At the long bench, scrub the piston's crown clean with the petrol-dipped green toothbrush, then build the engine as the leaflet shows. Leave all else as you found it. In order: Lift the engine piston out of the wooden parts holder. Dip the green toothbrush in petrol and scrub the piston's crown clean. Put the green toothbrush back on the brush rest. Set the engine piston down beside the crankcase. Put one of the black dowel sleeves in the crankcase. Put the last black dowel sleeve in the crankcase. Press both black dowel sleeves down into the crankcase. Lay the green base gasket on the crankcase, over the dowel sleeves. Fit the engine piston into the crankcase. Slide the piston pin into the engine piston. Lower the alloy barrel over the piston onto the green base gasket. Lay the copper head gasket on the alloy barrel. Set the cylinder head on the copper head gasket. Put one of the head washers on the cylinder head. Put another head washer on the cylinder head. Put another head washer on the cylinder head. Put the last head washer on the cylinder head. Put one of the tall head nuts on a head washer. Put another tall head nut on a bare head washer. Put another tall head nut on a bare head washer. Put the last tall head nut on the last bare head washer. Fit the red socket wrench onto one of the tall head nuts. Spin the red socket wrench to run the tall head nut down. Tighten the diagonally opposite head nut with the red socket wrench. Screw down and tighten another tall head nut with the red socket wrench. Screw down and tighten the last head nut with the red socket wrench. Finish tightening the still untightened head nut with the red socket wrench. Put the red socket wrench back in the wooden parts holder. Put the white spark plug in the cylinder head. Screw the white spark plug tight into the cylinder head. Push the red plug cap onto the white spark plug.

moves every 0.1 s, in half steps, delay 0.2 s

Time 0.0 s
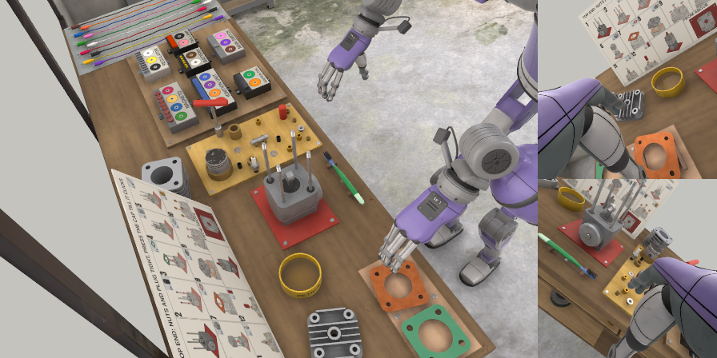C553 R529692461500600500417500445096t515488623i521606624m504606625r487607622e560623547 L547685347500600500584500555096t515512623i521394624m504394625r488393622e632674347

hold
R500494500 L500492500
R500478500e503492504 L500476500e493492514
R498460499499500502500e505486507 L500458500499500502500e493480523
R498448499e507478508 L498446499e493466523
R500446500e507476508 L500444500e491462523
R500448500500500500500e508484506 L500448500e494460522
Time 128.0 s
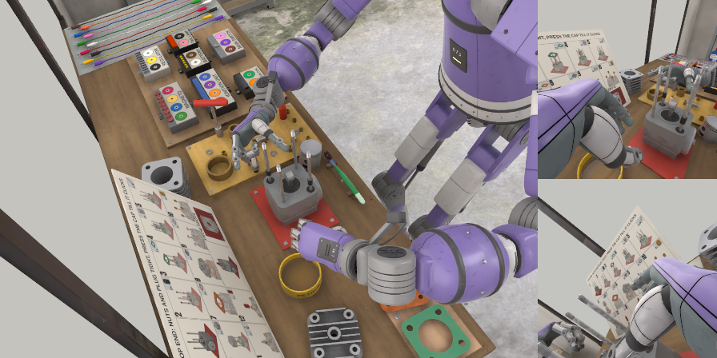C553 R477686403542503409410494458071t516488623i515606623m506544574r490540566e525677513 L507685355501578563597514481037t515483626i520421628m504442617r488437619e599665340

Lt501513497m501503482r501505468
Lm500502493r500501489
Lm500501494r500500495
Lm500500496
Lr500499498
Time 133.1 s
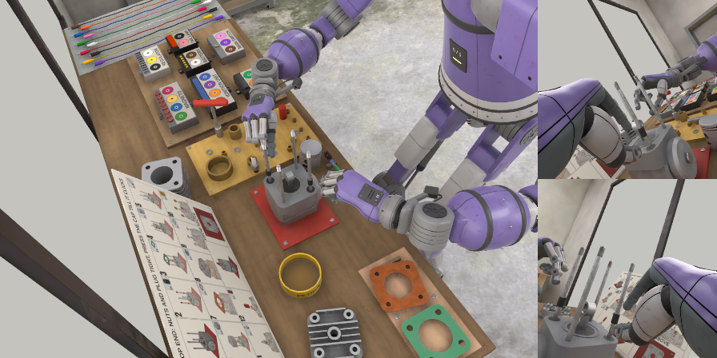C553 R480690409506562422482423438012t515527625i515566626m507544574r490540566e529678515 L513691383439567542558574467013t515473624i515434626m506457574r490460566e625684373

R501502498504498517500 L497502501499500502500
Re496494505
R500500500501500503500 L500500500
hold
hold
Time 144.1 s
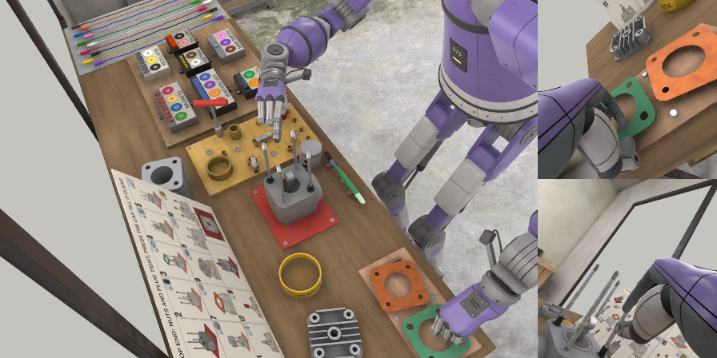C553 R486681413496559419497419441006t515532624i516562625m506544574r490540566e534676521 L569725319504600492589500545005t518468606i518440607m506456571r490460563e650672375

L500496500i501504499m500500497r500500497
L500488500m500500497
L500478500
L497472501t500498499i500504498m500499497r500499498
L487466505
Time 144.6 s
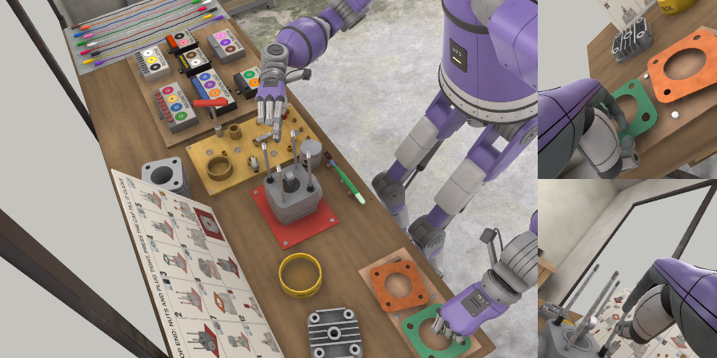C553 R486681413496559419497419441006t515532624i516562625m506544574r490540566e534676521 L569722319504600492589500545004t518468606i519441608m506456566r490460559e651672374

L472454515
L455440525
L439430538
L430428545
L427430550e434524466
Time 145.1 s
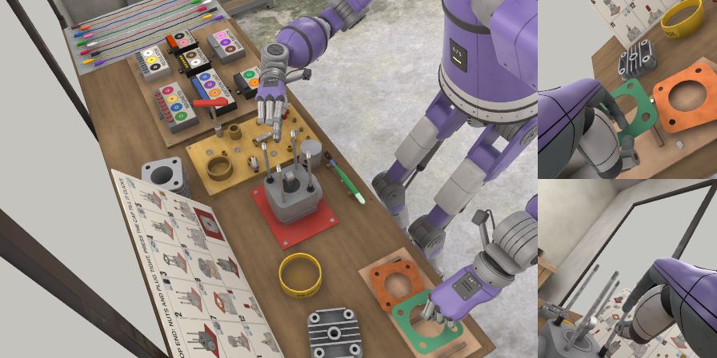C553 R486681413496559419497419441006t515532624i516562625m506544574r490540566e534676521 L560708325504600492589500545004t518467606i518441608m506455564r490459558e646673369

L425430556
L426434558
L427436561
L430440564
L430442569
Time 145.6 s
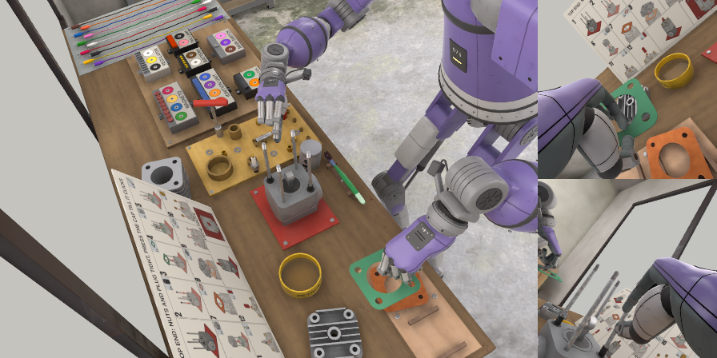C553 R486681413496559419497419441006t515532624i516562625m506544574r490540566e534677521 L540690340504600492589500545004t518467606i518441608m506455564r490459558e625678360

L431444573
L433448574
L437454574e386492505
L438458576e407446448
L440460583502502501500e410392398
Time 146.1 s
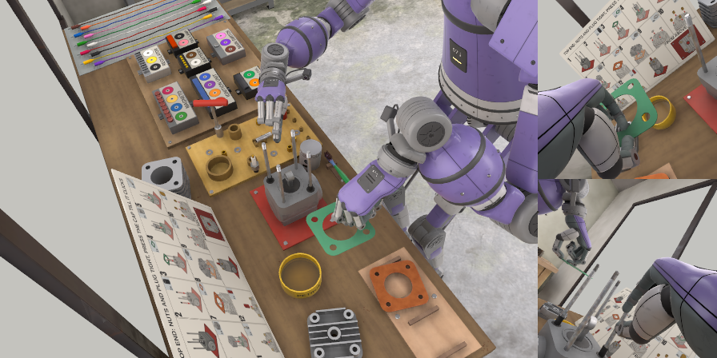C553 R486681413496559420497419441006t515532624i516562625m506544574r490540566e534677521 L522676359504600492589500545004t518467606i518441608m506455564r490459558e593679357

L443466585e403368406
L447472591e393378449
L449478596503498499500e392396490
L455488598e399420519
L466498588e422446533
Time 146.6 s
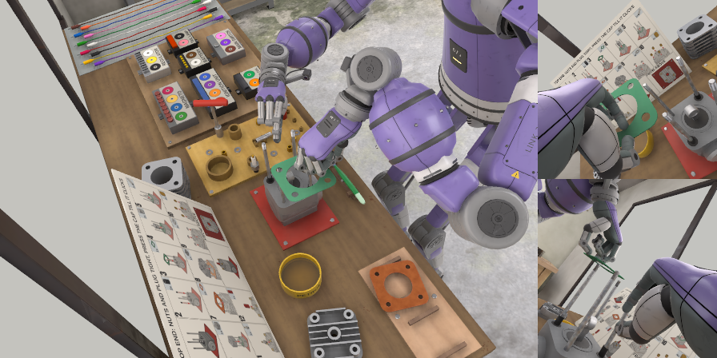C553 R486681413496559419497419441006t515532624i516562625m506544574r490540566e534677521 L506667383504600491589500546004t518467606i518441608m506455564r490459558e565649341

L477508566e448466526
L487514542e470478516
L495510517e490490504
hold
L500500500
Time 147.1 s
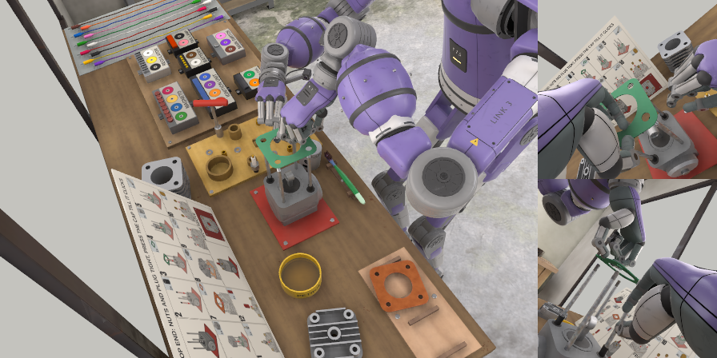C553 R486682413496559419497419441006t515532624i516562625m506544574r490540566e534677521 L501668398505600492589499546004t518467606i518441608m506455564r490459558e552640347

hold
hold
L500500500502500501500
L501504498506498502500e506498492
L499508497508498501500e509496489
L498514499506498500500e508496490
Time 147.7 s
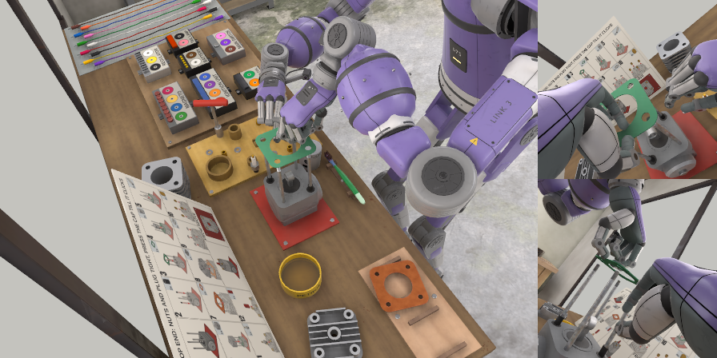C553 R486681413496559419497419441006t515532624i516562625m506544574r490540566e534677521 L501669398504600493589499546004t518467606i518441608m506455564r490459558e552640347

L500522500e506494492
L500536500e506494492
L500544500e506496492
L500542500e507502494
L500536500
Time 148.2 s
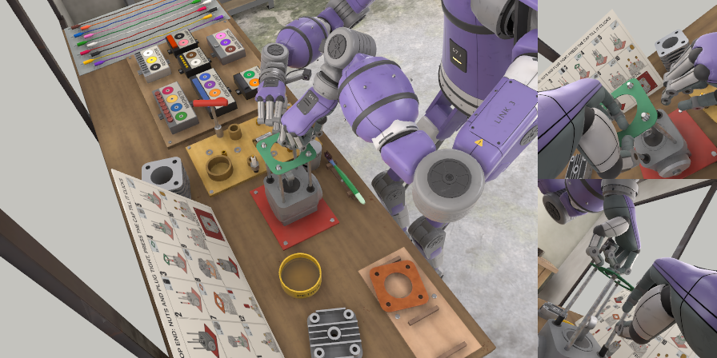C553 R486681413496559419497419441006t515532624i516562625m506544574r490540566e534677521 L501675398504600497588498547004t518467606i518441608m506455564r490459558e554639344

L504526500
R502500496
R502496486 L502504496
R500494474
R498492462
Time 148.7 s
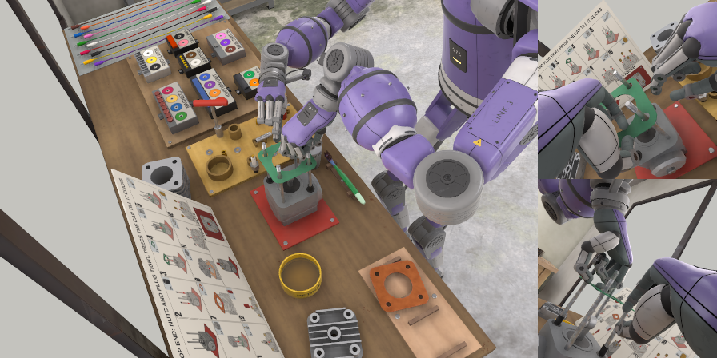C553 R486681413496559419497419441006t515532624i516562625m506544574r490540566e533677521 L500681399504600496589498546004t517467606i518441608m506455564r490458557e554640344

R498492458e475500477
R502492458i499507502e477500477
R506494459i497515505e483502478
R509498469i496523508e491504481
R510502476i494531510e497506486
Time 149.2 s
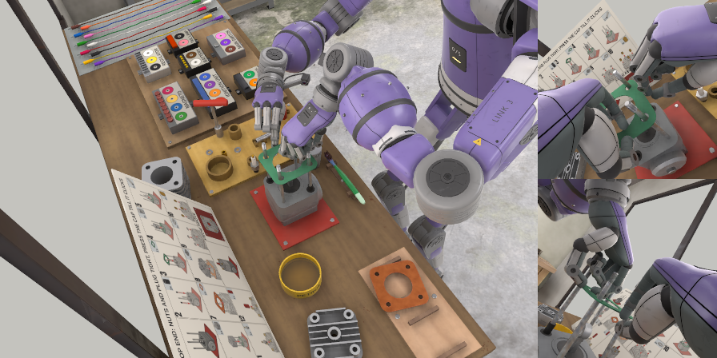C553 R484679406495559420497419441000t515531624i519543618m506544574r490540566e528676516 L500681399504600496588498547004t516467606i518441608m506455564r490459557e555640344

Ri493537511e500506489 L503500499
Ri493542511 Lt504498498r500499500
Ri492547511 Lt503499499i501503499
Ri492551510 Lt501500500i500501500
Ri492553508 Lt500501500i500500499r500501500
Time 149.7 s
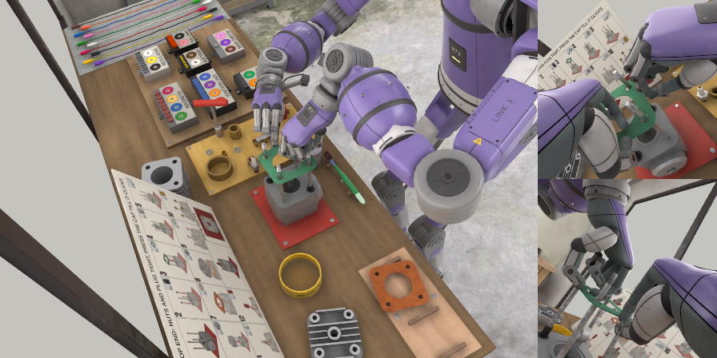C553 R484679405496560420497420440000t515530624i519541617m506544574r490540566e528676516 L500681399504600496588498547004t515467606i518441608m506455564r490458557e555640344

Lt500502500i500499500
Lt500503500i500498500
Lt500503501i500498500
Lt500506500i499494499m500500502r500500502
Lt501505500i499492499m500501505r500501505
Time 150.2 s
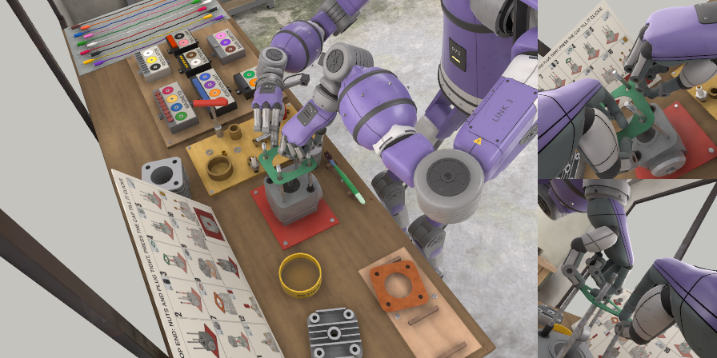C553 R484679405496560420497420440000t515531624i519543618m506544574r490540566e528676516 L501681399504600496588498547008t515469606i518438608m506455564r490459557e555640344

Li499494500m500500506
Li500498500m500500506r500501508
Lt501501500m500500505r500500508
R509502473 Li500501500
R510502472 Lr500499504
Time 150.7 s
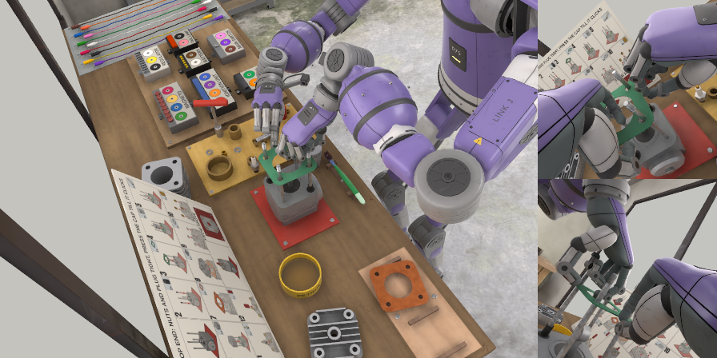C553 R484679405496560420497420440000t515531624i519542618m506544574r490540566e528676516 L501681399504600497588498547016t516474607i517431607m506456571r490460564e555640344

hold
R512502470 L501498492
L501484492
R512502470 L500466494r499500500
R513502469 L502446496e486464498
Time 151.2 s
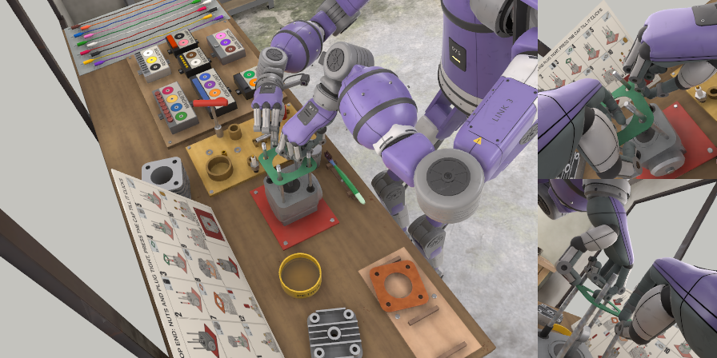C553 R484679405496560420497420440000t515531624i519542617m506544574r490540566e527676516 L500680399504600496588498547016t517475607i517431607m506456574r490459570e555640344

L501436492503502499500e488442488
R513502469 L504446476510510502500r500500497e519452465
L508468456519518506500e563480442
R514502467 L510494439525522508500r501500497e597510432
R503500493500500500500t500502500i492553509 L500506504494494498500e477500519
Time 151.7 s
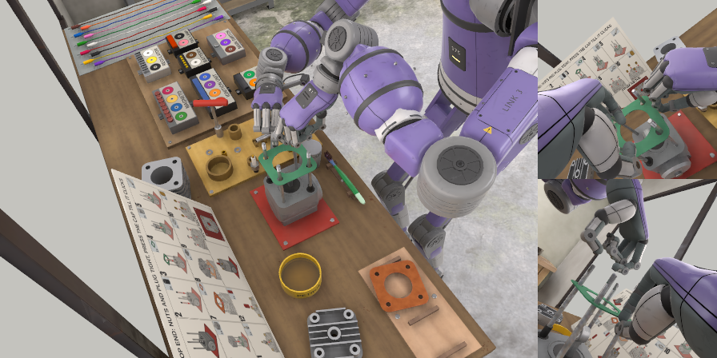C553 R484679405496560420497420440000t515530624i519541617m506544574r490540566e527676516 L501667396502600503591497540016t517475607i517431607m506456574r489459567e559630337

hold
R503500488498500499500
Ri499504500
Ri503476500
Ri503473499
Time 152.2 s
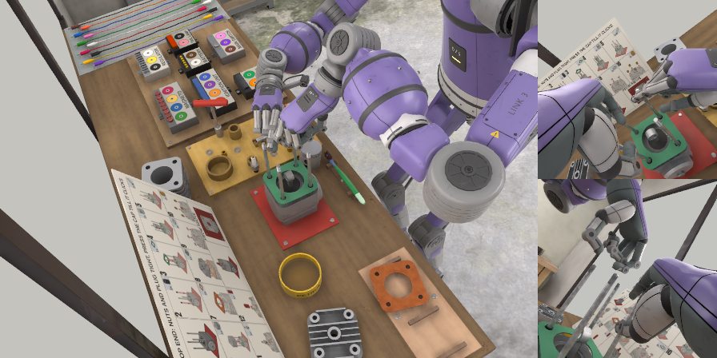C553 R485679403496560420498420440019t515532624i512590627m506544574r490540566e527676516 L501667396503600501590497543016t517475607i517431607m506456574r490459566e556630339

Ri502483498
R498500504 L500496500
R502500510i500497499 L502482496504502502500
R504500521 L503474488507508503500
R505500530i500499500 L506488466515516506500
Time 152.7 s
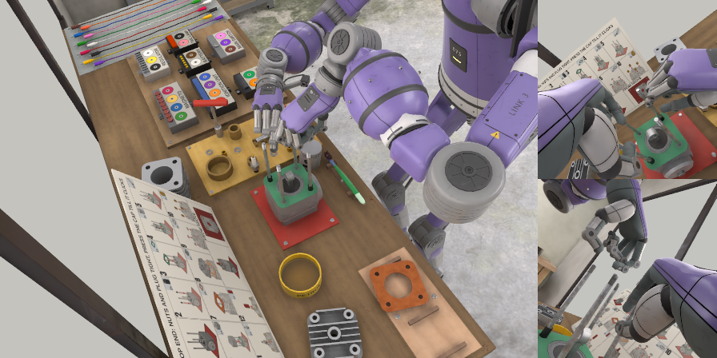C553 R485679405496560420498420440005t515533624i515562625m506543574r490540566e528676517 L501666396503600502591497542016t517475607i517431607m506456574r490459566e556630339

R504500532 L510506444523522507500
R506502526 L512522434527526509500
R503500519 L510530433528526511500
R500500511 L511534437528526511500
L511536437528526511500
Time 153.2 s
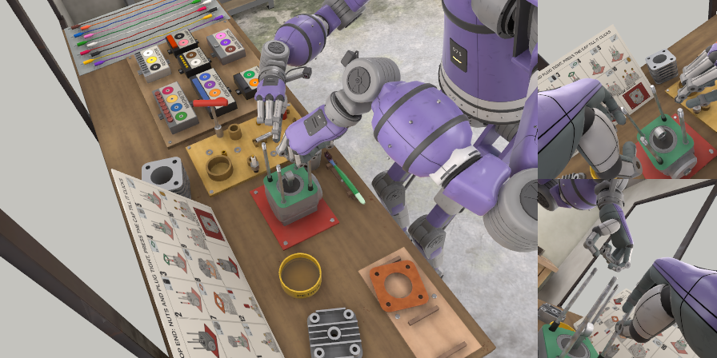C553 R486679412495560420498420440004t515533624i515561625m506543574r490540566e532675522 L503668383498598521597497523016t517475607i517431607m506456574r490459566e581632326

L510536439528526511500
L508536438528526511500
L508536438526526511500
L507536440526526511500
L508538438526526511500
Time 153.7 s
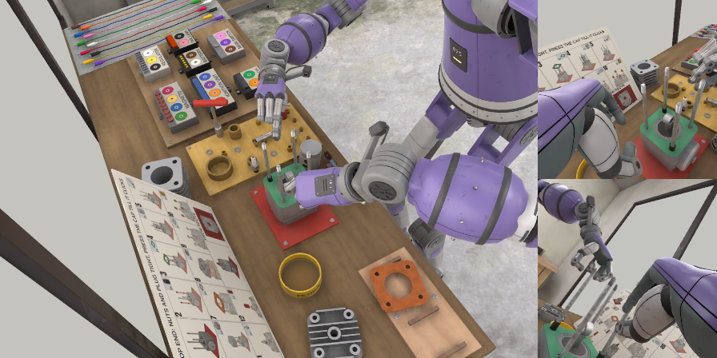C553 R486679412496560420498420440004t515533624i515561625m506543574r490540566e532675522 L506677368497589545600504499016t517475607i517431607m506456574r490459566e603633322

L506534444526524511500
L504524458520520508500
L504516474512514507500
L503506488505506504500
L501502498502502501500
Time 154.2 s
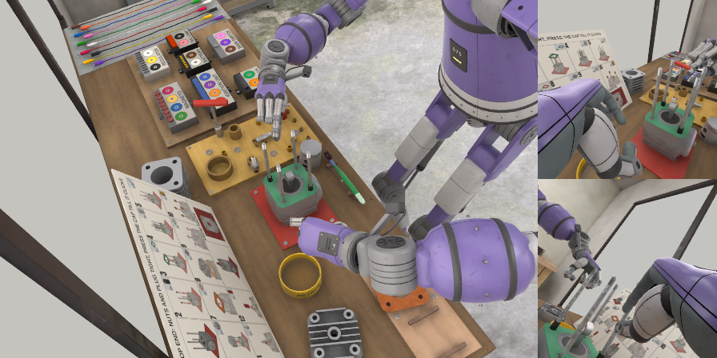C553 R486679412496560420498420440004t515533624i515561625m506543574r490540566e532675522 L507684355500578562597514482016t517475607i517431607m506456574r490459566e603640325

hold
hold
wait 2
Rt500497501i500504501m500500502
Rt500486503i501516503m499501515
Rt500471502i503530502m498518538
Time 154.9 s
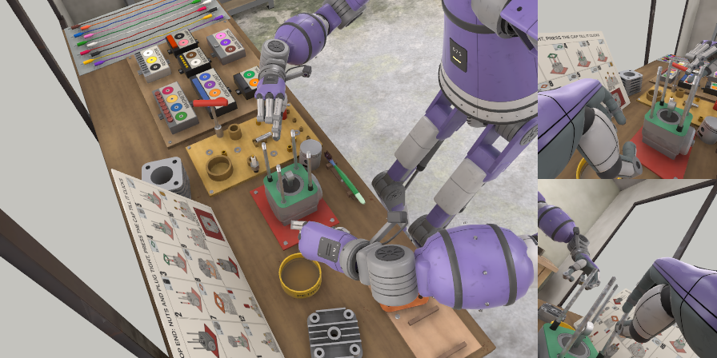C553 R486679412496560420498420440005t515532624i515562626m506543575r490540566e532675522 L508685355501578563597515481016t517475607i517431607m506456574r490459566e603641325

Rt500463498i506535498m498549546
Rt501469496i506528496m500558533
Ri505516496m502540512
Rt500492498m502521501
hold
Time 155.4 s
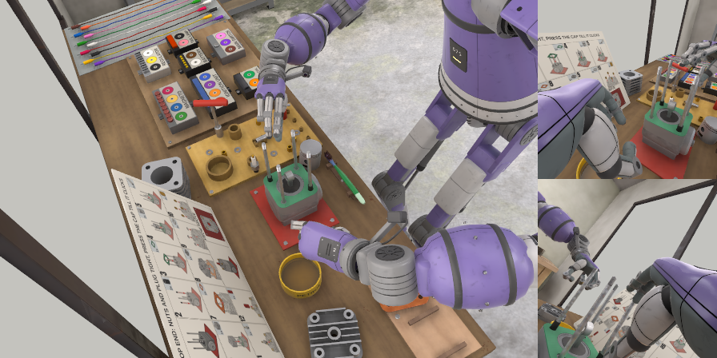C553 R486679412496560420498420440096t515490624i522604625m505598626r490540566e532675522 L508685355501578563597515481016t517475607i517431607m506456574r490459566e603640325

hold
R500510504507504499500t500501500i501497501m500499500
R500522511517508496500t500506502i501489502m500493500
R498532516526510494500t500511501i500484501m500488500
R496540520532512491500t500515501i500487500m500488500
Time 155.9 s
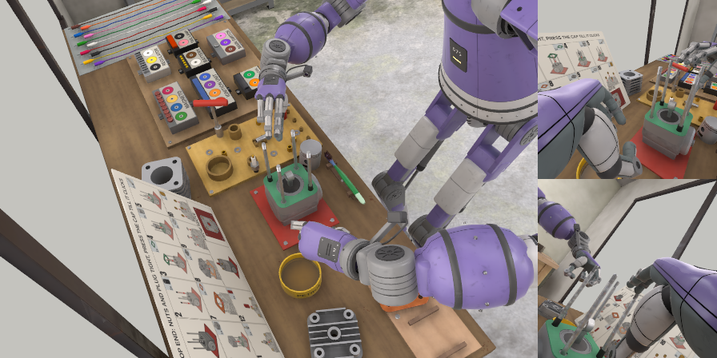C553 R486681414494565424495424436096t515490624i524602625m506603625r490540566e531672525 L508685355501578563597515481016t517475607i517431607m506456574r490459566e603640325

R507540525534514492500i500496500m500489500
R523534529534514492500t500503500i500498500m500495500e474444541
R535528530534514492500t500501500i500497500m500499500e507482525
R538526529534516490500t500510500i500493500m500496500r500500498
R538524529536516491500t500501500i500499500m500499500r501500500 L501498498
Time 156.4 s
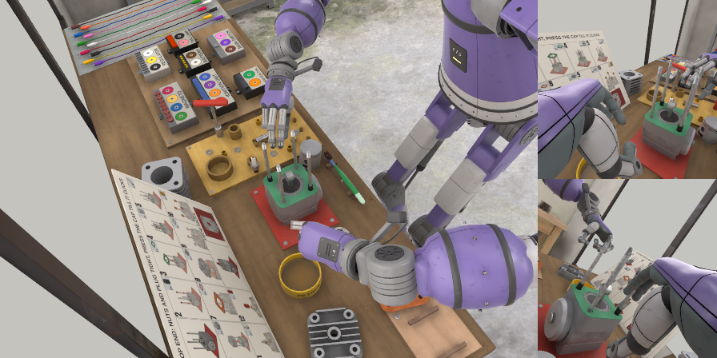C553 R490692421492585448481448417071t515503625i524589625m506590625r490540566e524660535 L508685355501578563597515481016t517475607i517431607m506456574r490459566e603641325

R538524529536516491500t500510500i500496500m500493499r500500499
R539524527535516493500t500497500i500503500m500501500r500500501
R538526522534516492500
R528524516528512494500
R520522510521508496500
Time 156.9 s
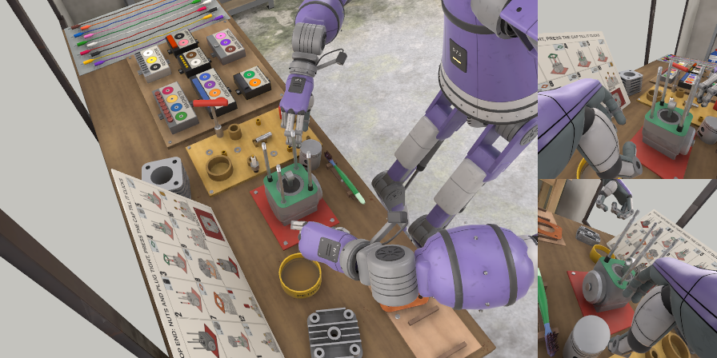C553 R500699430494598479465478409064t515508625i524587625m506587625r490540566e532667533 L508684355501578563597515481016t517475607i517431607m506456574r490459566e603641325

R509514504512504496500
R502504501
hold
hold
R504508495497500507500
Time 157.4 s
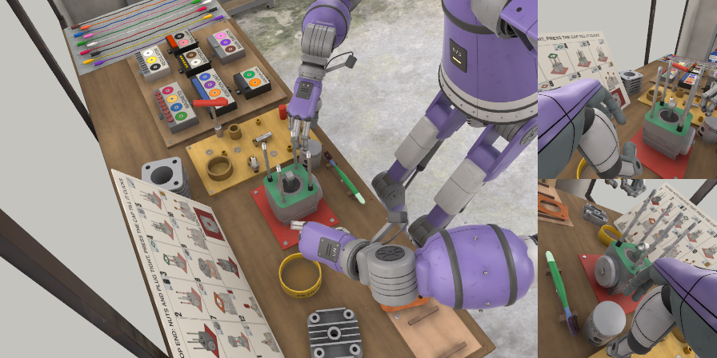C553 R503702431496599489461488409067t515506625i524588625m506588625r490540566e532669530 L508685355501578563597515481016t517475607i517431607m506456574r490459566e603641325

R508518490493500512500
R511528489493500512500
R508536490495500511500
R505532493497500507500
R503526499
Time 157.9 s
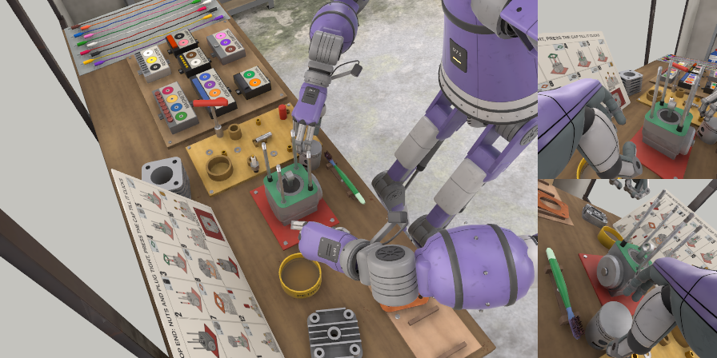C553 R504707429487598485462481409067t515506625i524588625m506588625r490540566e539672530 L508685355501578563597515481016t517475607i517431607m506456574r490459566e603641325

R500514500
R500506500
hold
hold
Rt500501500i500497500m500497500
Rt500503500i500495500m500495500
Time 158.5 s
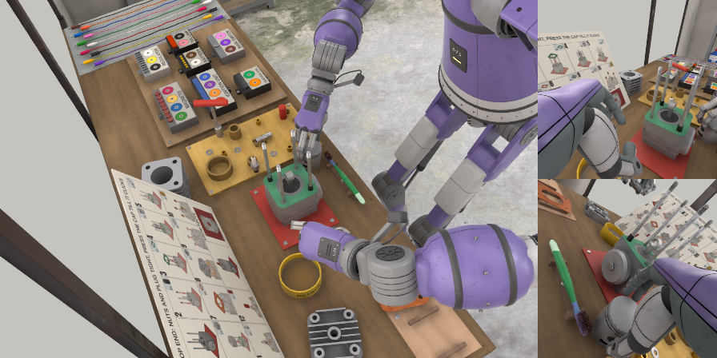C553 R505711429486598484462480410066t515506625i524588625m506588625r490540566e541673530 L508685355501578563597515481016t517475607i517431607m506456574r490459566e603641325

hold
Rt500503500i500495500m500495500
Rt500503500i500495500m500495500
Ri500495500m500495500
Rt500503500i500495500m500495500
Rt500503500i500495500m501495500
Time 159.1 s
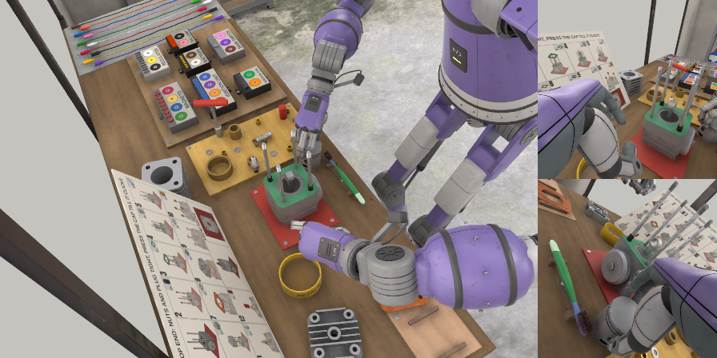C553 R505711429486598484462480410054t515510625i524579625m506580626r490540566e541673530 L508685355501578563597515481016t517475607i517431607m506456574r490459566e603641325

Rt500499500i500495500m501500500
Rt500504499i500498499m500498499
Rt500513498i499496499m500494498r500500498
Rt501522497i499492499m499490498r500500497
Rt501522497i499490499m500490498
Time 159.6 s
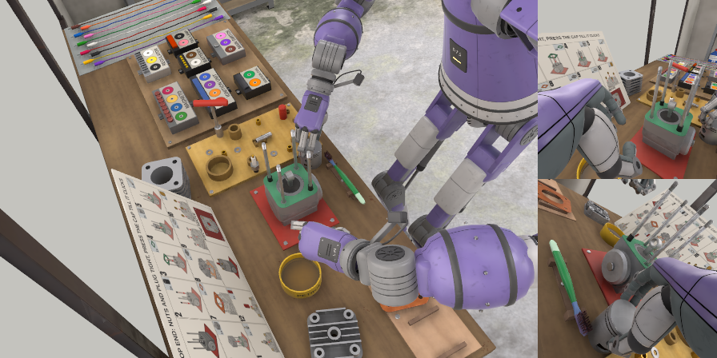C553 R505711429486598484462480410050t515512624i524576625m506577625r490540566e541673530 L508685355501578563597515481016t517475607i517431607m506456574r490459566e603641325

Rt502523496i499488498m500488497r500500497
Rm500487497r500500497
Ri499488498
R500496500r500500497
R500484500
R500470500
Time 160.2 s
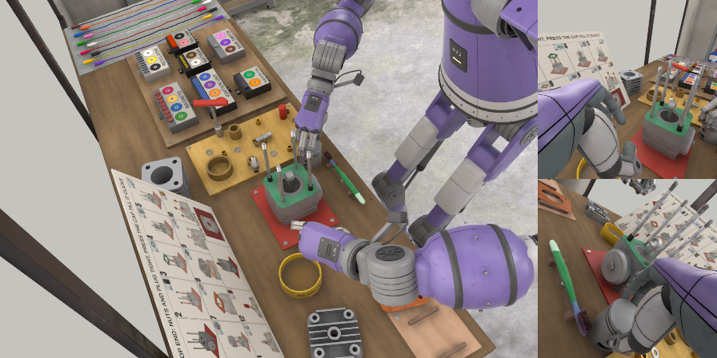C553 R505711429486598484462480410048t516513624i524575625m506576625r490540561e541673530 L508685355501578563597515481016t517475607i517431607m506456574r490459566e603641325

R500458500t501523496r500501498
R496452500
R480442502
R461432505m500489497r500501499
R442416504
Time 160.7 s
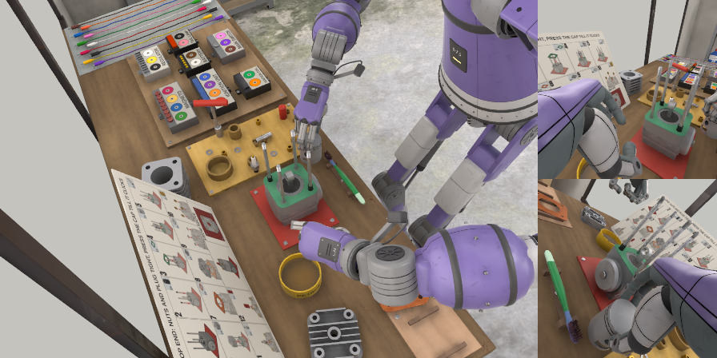C553 R504701429486598484462480410047t516513624i524575625m506576625r490541557e536671530 L508685355501578563597515481016t517475607i517431607m506456574r490459566e603641325

R428402501500502500500
R428396492499510497500r500501499
R431392482500518496500
R445398471502528496500 L500500500
R456404460502536496500
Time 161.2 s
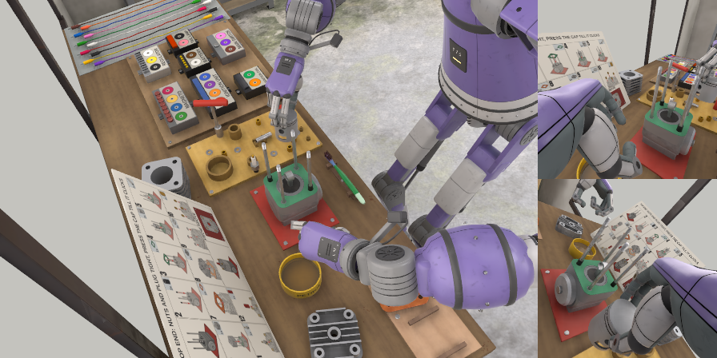C553 R487677429486598485458480412047t516513624i524575625m506576625r490543556e515664522 L508685355501578563597515481016t517475607i517431607m506456574r490459566e603641325

R474412444500538494500
R491420427500538494500
R516440414500540496500
R538462408502540496500e463458365
R556486406502538494500e468440385
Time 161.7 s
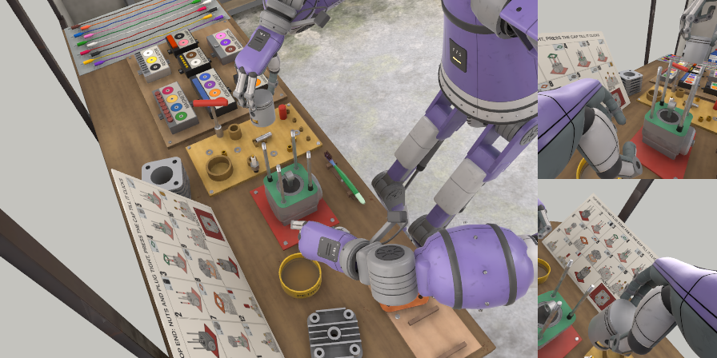C553 R480653414488599490430484430047t516513624i524575625m506576625r490543556e498659488 L507685355501578563597515481016t517475607i517431607m506456574r490459566e603641325

R559510416500536496500e462416419
R542546446499526497500e468432472
R517576479499514497500e483468510
R504590495e499506528
R502588501e510530528
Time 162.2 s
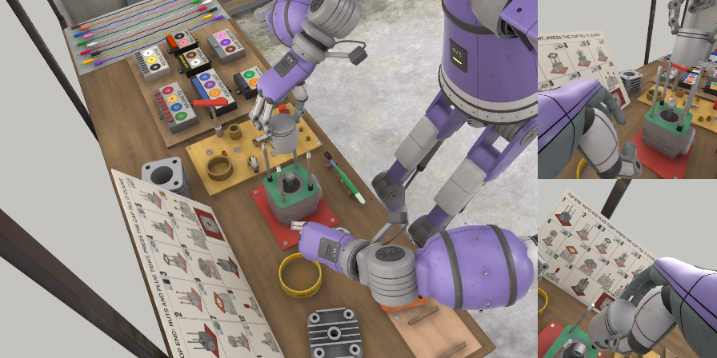C553 R492657394488599495412487454047t516513624i524575625m506576625r490543556e490643472 L508685355501578563597515481016t517475607i517431607m506456574r490459566e603641325

R502566501e511530522
R499548502 Le499494497
R500520500500500500500
hold
hold
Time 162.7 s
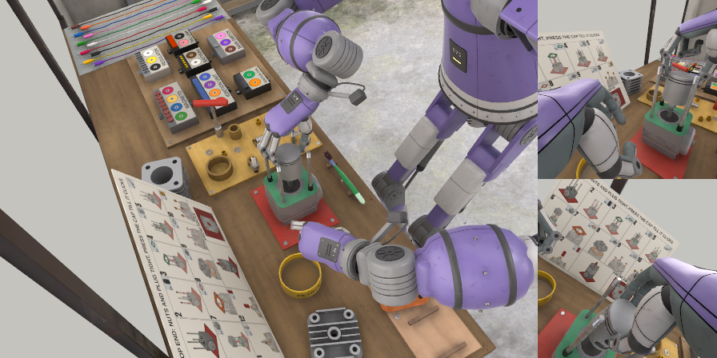C553 R492675394489599494412488455047t516513624i524575625m506576625r490543556e492649477 L508684355500578563597515481016t517475607i517431607m506456574r490459566e603640325

hold
R499500497508502501500
R498504495514502504500
R498516495514502504500
R499528497509502504500
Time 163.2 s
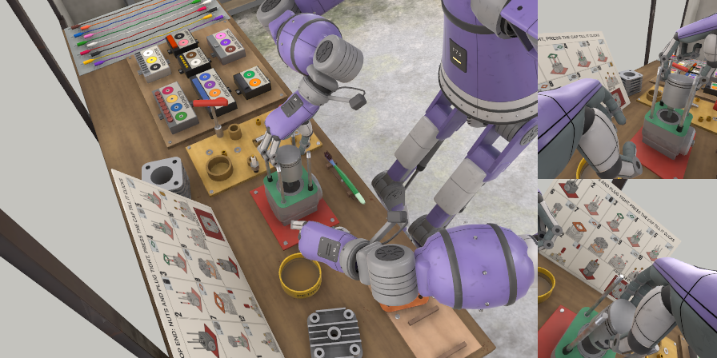C553 R492676394488599500411489455047t516513624i524575625m506576625r490543556e492649474 L508684355501578563597515481016t517475607i517431607m506456574r490459566e603640325

R501534498
R500530500
R500526500
R500522500
R500518500
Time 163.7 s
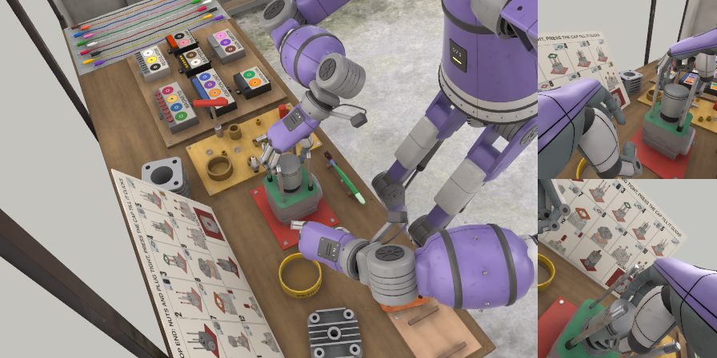C553 R492684394487599504411490456047t516513624i524575625m506576625r490543556e494652473 L508685355501578563597515481016t517475607i517431607m506456574r490459566e603640325

R499516502
R500510500
hold
hold
hold
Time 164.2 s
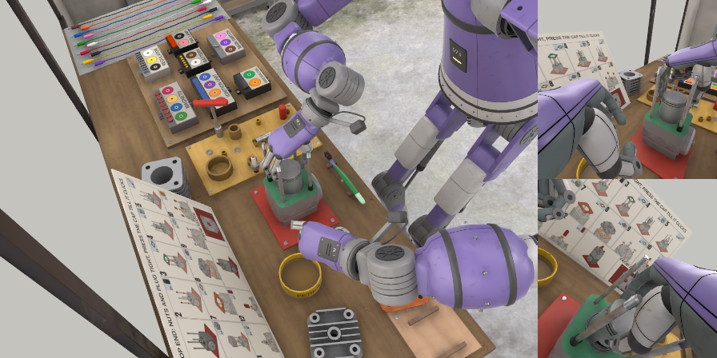C553 R492687394487599504411490455047t516513624i524575625m506576625r490543556e494653474 L508684355501578563597515481016t517475607i517431607m506456574r490459566e603640325

R500500500t500512499i499494499m500494499
Rt501500500i500499500m500499500
Rt500499500i500501500m500501500
Rt500499500i500502500m500502500
Rt500499500i500503500m500503500
Rt500498500i500503500m500503500
Rt500493500i500509500m500508500r500499504
Rr500499505
Rt499495500i499506500r500499505
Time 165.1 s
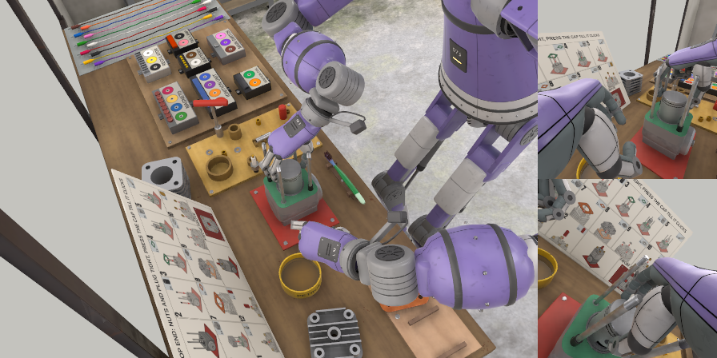C553 R492687394487599504411490455058t516508624i524580625m506581626r490543557e494653474 L508685355501578563597515481016t517475607i517431607m506456574r490459566e603640325

Rr500499505
Rr500499505
Rr500499504
R500492500t500501500
R500478500t500502500
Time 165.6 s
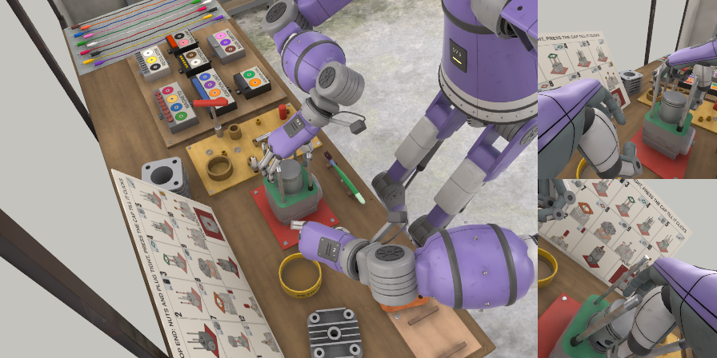C553 R492687394487599503411490455068t515503624i524586625m506586626r490541565e494653474 L508685355501578563597515481016t517475607i517431607m506456574r490459566e603640325

R500460500e489478491
R500440500t500503500e486470486
R500428500t500503500e487468484
R500426500e488466482
R500436500
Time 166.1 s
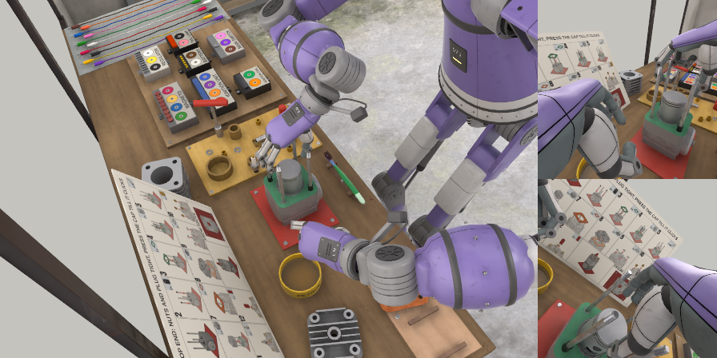C553 R491675394486599504411489456065t515506624i523586625m506586626r490540566e492648471 L508684355500578563597515481016t517475607i517431607m506456574r490459566e603640325

R500454500e490472487
R500472500e490474494
hold
hold
hold
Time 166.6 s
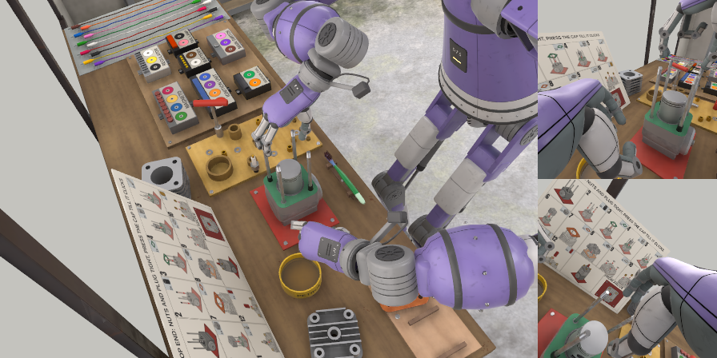C553 R492664394486599504411489455064t515507624i523586625m506586626r490540566e489641469 L508685355501578563597515481016t517475607i517431607m506456574r490459566e603640325

hold
Ri500501500
Rt500496501i498506501m499488496
Rt500489500i495513500m498470481
Rt500484499i493516498m499463463
Rt501486498i494512497m501472460
Rt500491498m501487472
